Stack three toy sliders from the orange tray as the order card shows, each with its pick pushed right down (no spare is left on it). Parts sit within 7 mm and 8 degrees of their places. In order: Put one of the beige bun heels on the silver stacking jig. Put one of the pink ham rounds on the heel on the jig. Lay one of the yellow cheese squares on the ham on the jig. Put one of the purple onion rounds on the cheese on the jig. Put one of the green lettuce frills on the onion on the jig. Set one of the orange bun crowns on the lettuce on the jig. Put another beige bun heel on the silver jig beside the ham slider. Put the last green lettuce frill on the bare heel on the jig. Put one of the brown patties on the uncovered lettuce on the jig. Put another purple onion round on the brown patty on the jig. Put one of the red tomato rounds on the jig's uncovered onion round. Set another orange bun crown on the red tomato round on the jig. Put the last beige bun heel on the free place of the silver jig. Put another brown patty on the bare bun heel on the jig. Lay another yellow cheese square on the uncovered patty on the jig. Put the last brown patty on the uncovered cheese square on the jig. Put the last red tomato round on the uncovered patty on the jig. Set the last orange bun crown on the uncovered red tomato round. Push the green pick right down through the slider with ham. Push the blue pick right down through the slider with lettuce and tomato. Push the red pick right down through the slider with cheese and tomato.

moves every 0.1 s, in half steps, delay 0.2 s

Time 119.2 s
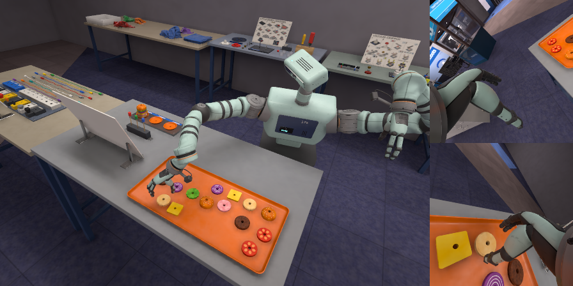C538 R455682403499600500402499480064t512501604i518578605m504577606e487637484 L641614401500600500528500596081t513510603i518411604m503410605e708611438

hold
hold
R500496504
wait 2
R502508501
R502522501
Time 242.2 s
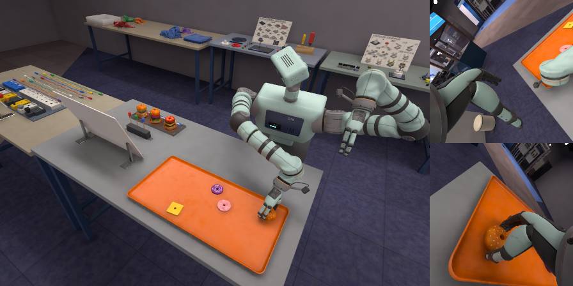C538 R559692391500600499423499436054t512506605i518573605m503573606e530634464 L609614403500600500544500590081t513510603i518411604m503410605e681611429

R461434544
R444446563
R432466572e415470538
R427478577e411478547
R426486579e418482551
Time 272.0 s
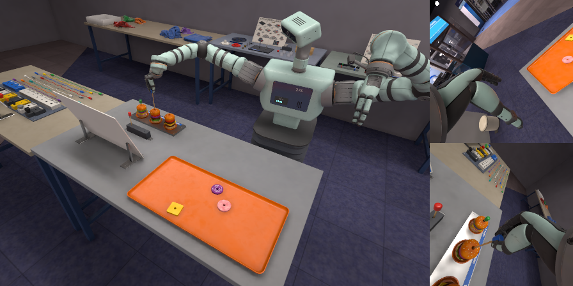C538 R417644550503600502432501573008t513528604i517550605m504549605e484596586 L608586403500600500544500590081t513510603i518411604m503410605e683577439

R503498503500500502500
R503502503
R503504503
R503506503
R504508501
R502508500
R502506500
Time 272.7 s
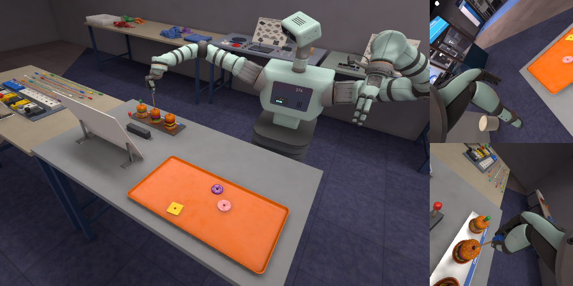C538 R417646550502600502432500573008t513528604i517550605m504549605e484596587 L608586403500600500544500590081t513510603i518411604m503410605e683577439

R504506501
R504506501
R504506501
R504508501
R502508500
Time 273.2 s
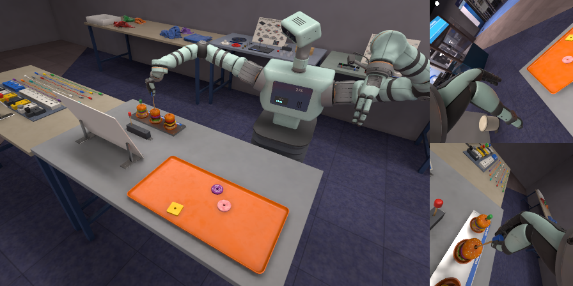C538 R417649550502600502432500573008t513528604i517550605m504549605e484596586 L608586403500600500544500590081t513510603i518411604m503410605e683577439

R502506502
R503506503
R504506501500500502500
R502506500
R502508500
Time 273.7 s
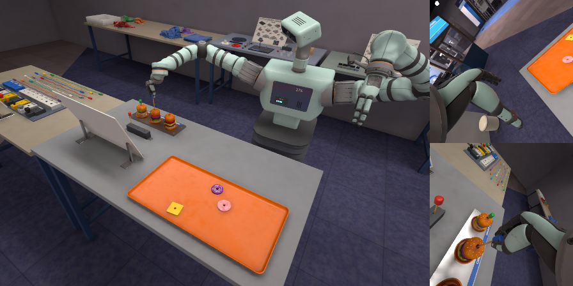C538 R417652550502600502432500573008t513528604i517550605m504549605e484596586 L608586403500600500544500590081t513510603i518411604m503410605e683577439

R504508501
R504506501
R502506500
R502506500
R503508503
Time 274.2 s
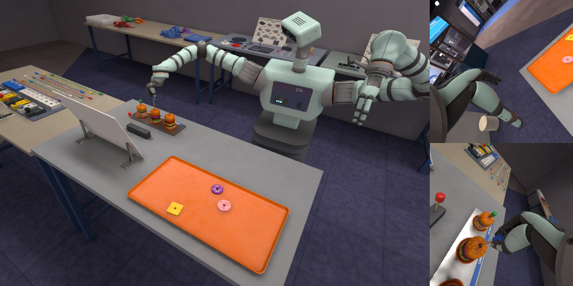C538 R417655550502600502432500573008t513528604i517550605m504549605e483596586 L608586403500600500544500590081t513510603i518411604m503410605e683577439

R503508503e498492491
R502506500
R504506501
R504506501
R504508501
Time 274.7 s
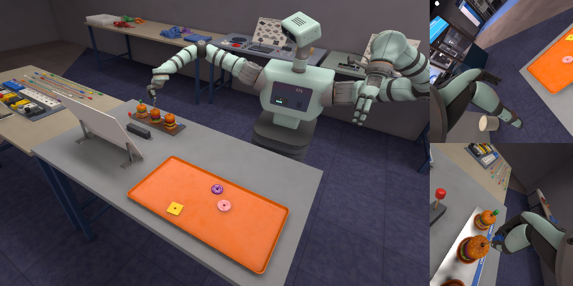C538 R417658550502600502432500573008t513528604i517550605m504549605e483595585 L608586403500600500544500590081t513510603i518411604m503410605e683577439

R502508500
R502506500
R502506500
R502506500
R503506503
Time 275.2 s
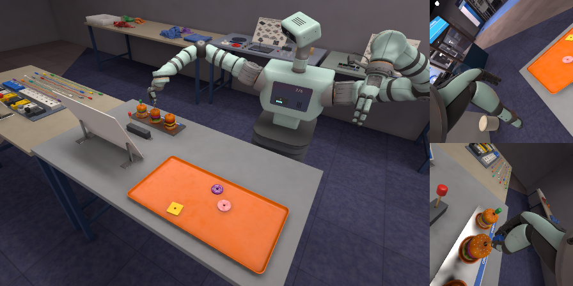C538 R417661550502600502432500573008t513528604i517550605m504549605e482595584 L608586404500600500544500590081t513510603i518411604m503410605e683577439

R503508503
R502508500
R502506500
R504506501
R504508501
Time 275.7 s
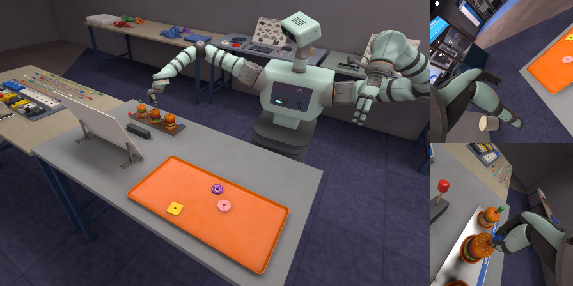C538 R417665550502600502432500573008t513528604i517550605m504549605e482595583 L608586404500600500544500590081t513510603i518411604m503410605e683577439

R502508500
R502506500
R502506500
R503506503
R503504503
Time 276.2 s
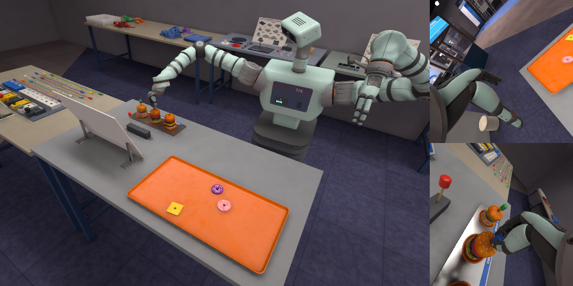C538 R417667550502600502432500573008t513528604i517550605m504549605e481595582 L608586403500600500544500590081t513510603i518411604m503410605e683577439

R502496500
hold
hold
hold
hold
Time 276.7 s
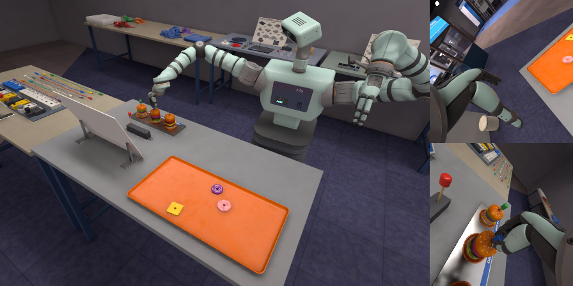C538 R417668550502600502432500573008t513528604i517550605m504549605e481595581 L608586403500600500544500590081t513510603i518411604m503410605e683577439

hold
Rt501509497i500491497m500498499
Rt500503499i500497499m500499500
Rt500499500i500501500m500501500
Rt500499500i500502500m500502500
Rt500499500i500502500m500503500
Rt500498500i499502500m500503500
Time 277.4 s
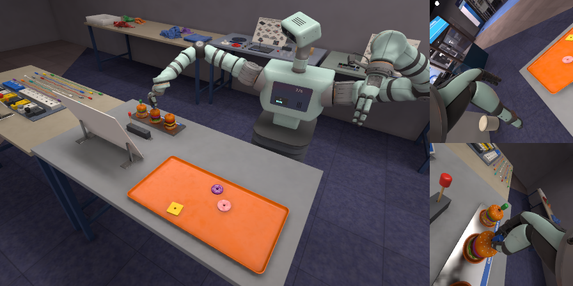C538 R417668550502600502432500573011t512527604i517551606m504550605e481595581 L608586403500600500544500590081t513510603i518411604m503410605e683577439

Rt500494500i499506500m500506500
Ri500506500m500506500
Rm500505500
hold
R503492503
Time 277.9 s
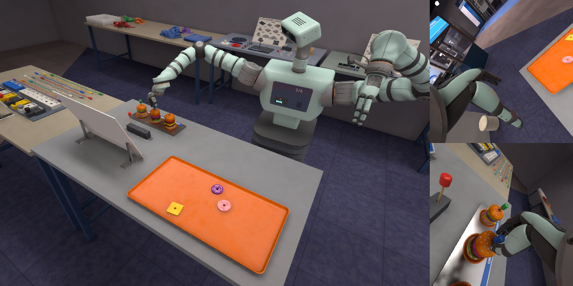C538 R417668550502600502432500573024t512521604i517558606m504558605e481595581 L608586403500600500544500590081t513510603i518411604m503410605e683577439

R503476503
R500460498
R483446484500492500500
R462442467500482500500
R449460454500472502500
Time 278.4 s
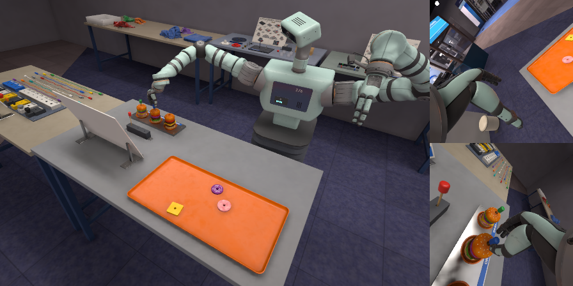C538 R416663549502600502431500573025t512521604i517559606m504559605e482595583 L608586404500600500544500590081t513510603i518411604m503410605e683577439

R440482448498466502500
R438492448498466502500
R438496448497466503500
R443498453497468503500
R452500459497472503500
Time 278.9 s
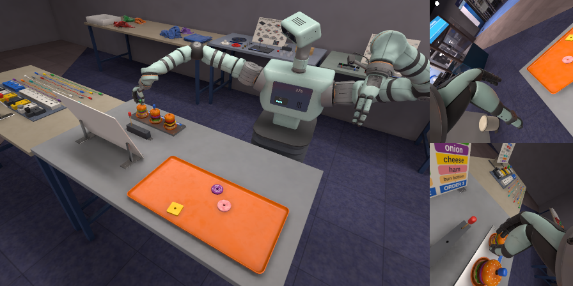C538 R400656536502600501414501551025t512521604i517559606m504559605e478594571 L608586403500600500544500590081t513510603i518411604m503410605e683577439

R466502470497482503500
R481504484499492504500
R493504492
hold
hold
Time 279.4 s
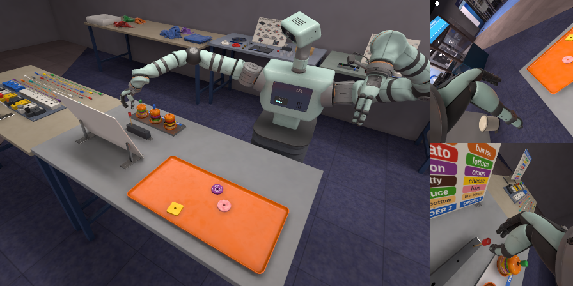C538 R389657527500600500406500535025t512521604i517559606m504559605e474597559 L608586403500600500544500590081t513510603i518411604m503410605e683577439

R502496502
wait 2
R504496501
hold
R504498501
R502510500
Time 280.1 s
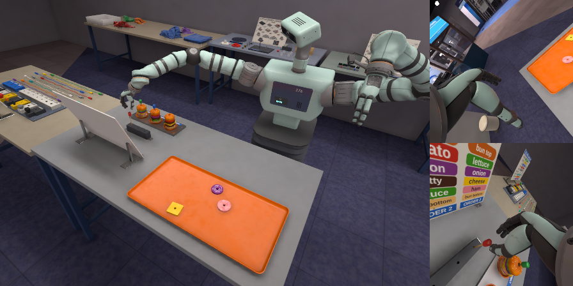C538 R389658527500600500406500535025t512521604i517559606m504559605e474597558 L608586403500600500544500590081t513510603i518411604m503410605e683577439

R502524502
R502532502
R502532500t500502500i500496500m500497500
R504524501t500505500i500494500m500495500
R504514501i500494500m500495500
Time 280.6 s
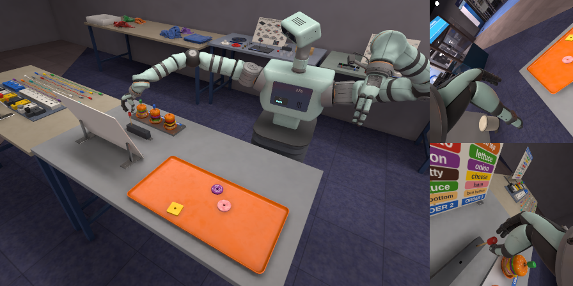C538 R389664527500600500406500535025t512521604i517559606m504559605e473599557 L608586403500600500544500590081t513510603i518411604m503410605e683577439

R504504501t500504500i500494500m500495500
Rt500503500i500494500m500495500e500496490
Rt500503500m500495500
Rt500501500i500497499m500500499
Rt501506498i500495498m500500499
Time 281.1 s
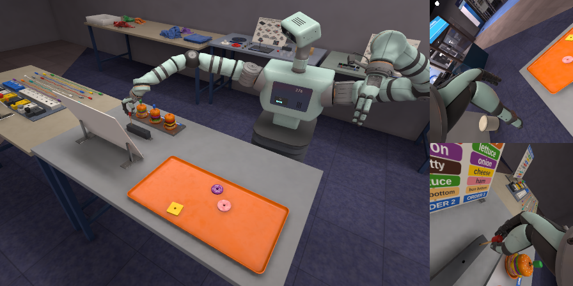C538 R389668527500600500406500535012t512525604i517550606m504551605e473600555 L608586404500600500544500590081t513510603i518411604m503410605e683577439

Rt502512497i500492497m500498499
Rt502513496i500491497m500497499
Rt502513496i499490496m500497499
Ri499489496m500497499
hold
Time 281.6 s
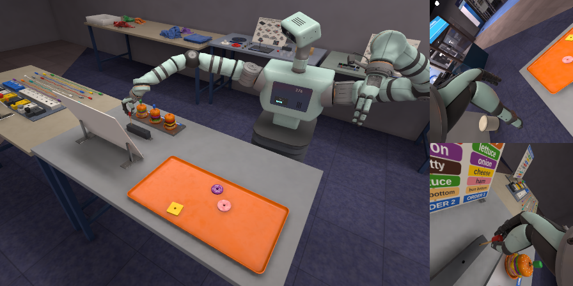C538 R389668527500600500406500535009t512527604i518550606m504549604e473600555 L608586404500600500544500590081t513510603i518411604m503410605e683577439

R504494501
R504480501
R502464502
R502450502
R504442501
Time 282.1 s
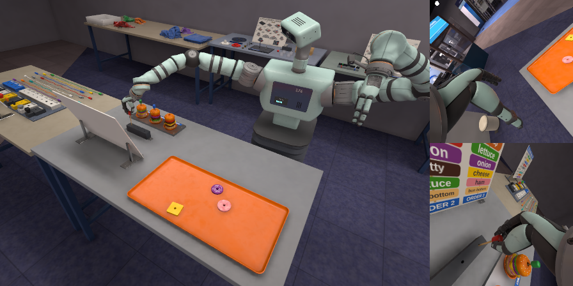C538 R389664527500600500406500535008t512528604i518549606m503548604e473599556 L608586403500600500544500590081t513510603i518411604m503410605e683577439

R504450501t502510497i499490497m500499500
R504466501t502508498i499491497
R504480499
R502490500
hold
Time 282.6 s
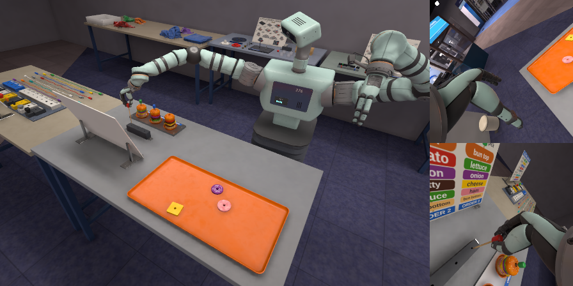C538 R389654527500600500406500535009t512527604i518550606m503548604e474596558 L608586404500600500544500590081t513510603i518411604m503410605e683577439

R504494501
hold
hold
R512478503
R523462505
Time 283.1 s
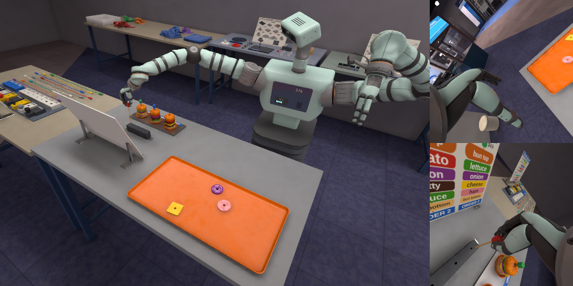C538 R389654527500600500406500535009t512527604i518549606m503548604e474595558 L608586403500600500544500590081t513510603i518411604m503410605e683577439

R551462509
R577466513502500498500t502511497
R586470517t502512496i499490496
R589476515t503513496i499489496m500498499
R591478514503500497500
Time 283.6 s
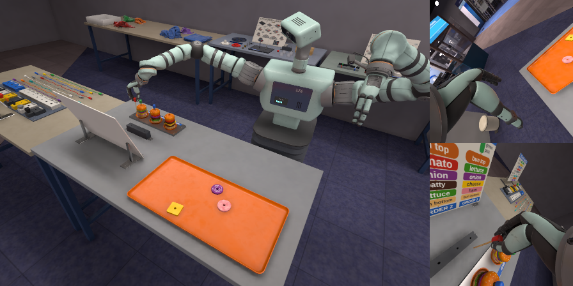C538 R404645530499600501406499535009t512527604i518549606m503548604e479593575 L608586404500600500544500590081t513510603i518411604m503410605e683577439

R589480515
R589482515503500497500
R591484516
R587488515503500497500
R579496513
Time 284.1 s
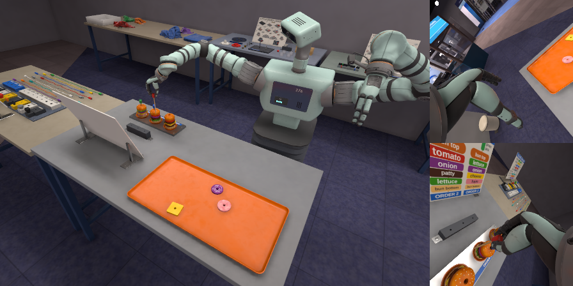C538 R425641533499600502406499535008t513527604i517550606m503548604e485596588 L608586403500600500544500590081t513510603i518411604m503410605e683577439

R557506510
R535510508e509490506
R518508504
R506504501
R502500500
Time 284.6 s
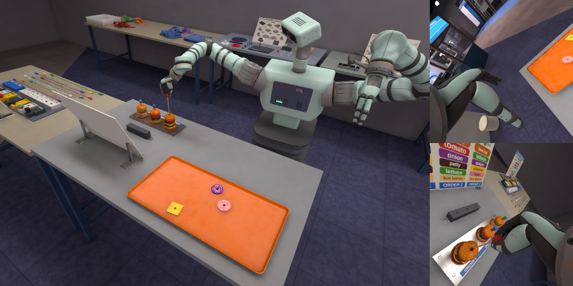C538 R441642536500600503406499535008t513527604i517550606m503548604e491596596 L608586403500600500544500590081t513510603i518411604m503410605e683577439

hold
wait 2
R502500500502500502500
R502504500
R502506500502500502500
R503508503
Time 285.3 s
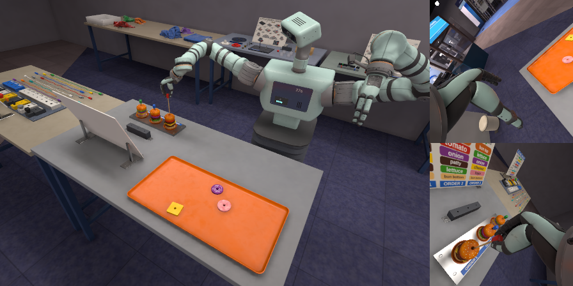C538 R441643536500600504406499535008t513527604i517550606m503548604e491596596 L608586404500600500544500590081t513510603i518411604m503410605e683577439

R503508503
R502508500t501513496
R502508500
R504506501
R504506501t502510497i500490497m500499500
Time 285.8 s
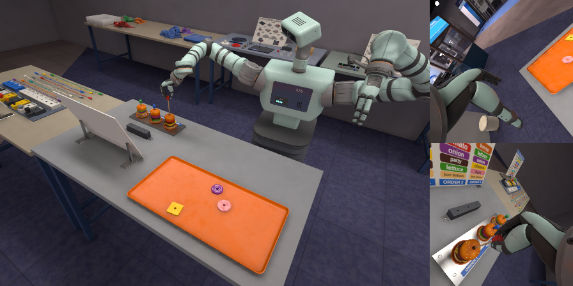C538 R441646536499600505406498535008t513527604i517550606m503548604e490595596 L608586403500600500544500590081t513510603i518411604m503410605e683577439

R502508500t502508498i500491497
R502508502
R502508502
R502508500
R502508500
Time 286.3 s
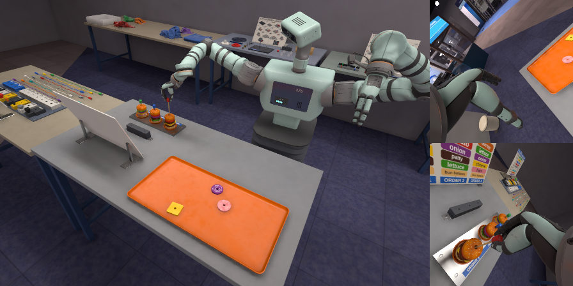C538 R441649536500600505406498535009t512527604i518549606m503548605e490596595 L608586403500600500544500590081t513510603i518411604m503410605e683577439

R503508503
R503506503
R502506500
R502508500
R502508502
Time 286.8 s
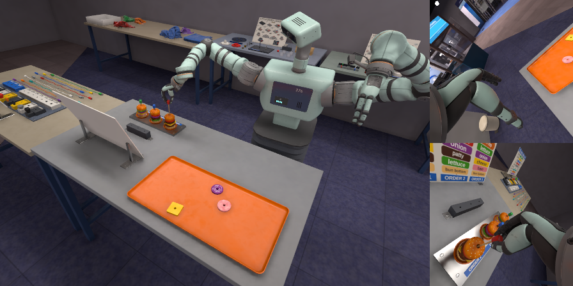C538 R441652536500600505406498535009t512527604i518549606m503548605e490596595 L608586403500600500544500590081t513510603i518411604m503410605e683577439

R502508502
R502508500
R504506501
R504506501
R502508502
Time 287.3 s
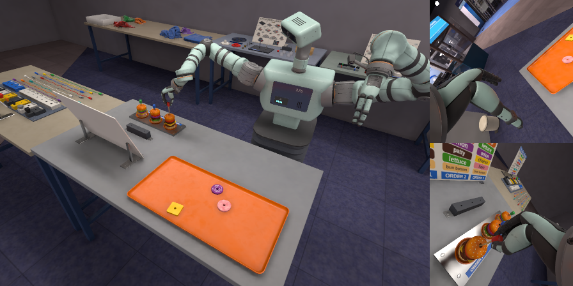C538 R441656536500600505406498535009t512527604i518549606m503548605e489595594 L608586403500600500544500590081t513510603i518411604m503410605e683577439

R502508502
R502508500
R502508500e496508499
R502506500t503509497
R502506500
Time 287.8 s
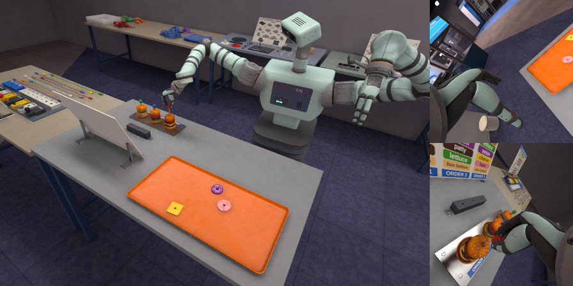C538 R441658536500600505406498535009t512527604i518549606m503548605e489595594 L608586403500600500544500590081t513510603i518411604m503410605e683577439

R503508503
R503508503
R502508500
R502508500
R502508502
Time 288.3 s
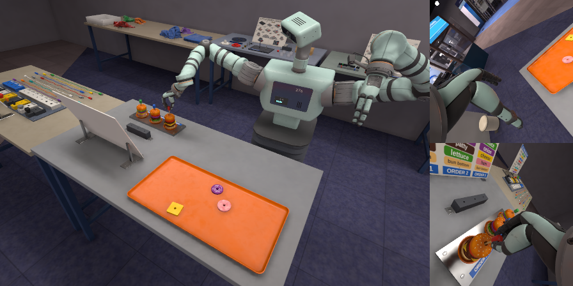C538 R441662536500600505406498535009t513527604i518549606m503548605e488596593 L608586403500600500544500590081t513510603i518411604m503410605e683577439

R502506502t502510497i499491497m501499499
R502506500t502511497
R502508500
R504508501
R504508501t502509497
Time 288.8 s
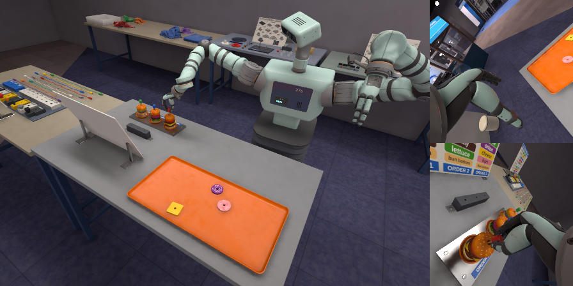C538 R441665536500600505406498535009t513527604i518549606m504548604e488596592 L608586403500600500544500590081t513510603i518411604m503410605e683577439

R502508500
R502506502
R502506502
R502504502
R502496500
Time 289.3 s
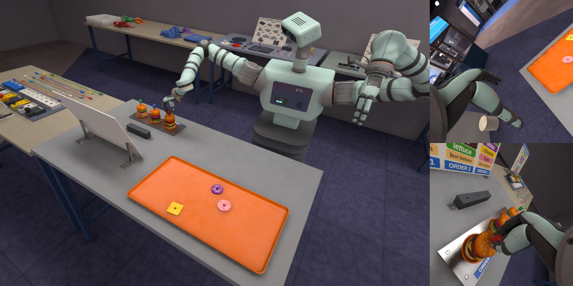C538 R441668536499600504406498535009t513527604i518549606m504548604e487596591 L608586403500600500544500590081t513510603i518411604m503410605e683577439

R502496500t502511497i499490496
hold
hold
hold
hold
